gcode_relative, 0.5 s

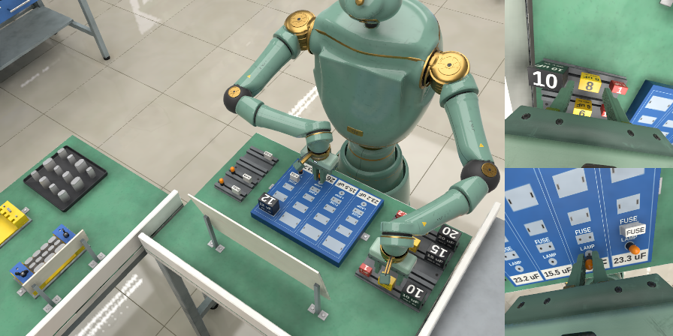R 369 -13 61, 0 0 -100, -6 -100 0, 13. L 579 323 75, -1 -1 -100, -5 -100 1, 53. Base. Camera 1229 506 1333, -47 -44 -76, -57 81 -12

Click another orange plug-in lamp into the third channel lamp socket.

T1 G91 G1 X0.2 Y0.0 Z-11.4 A0.0 B0.0 C0.0 S0.0
T2 G91 G1 X-0.5 Y-1.9 Z-12.2
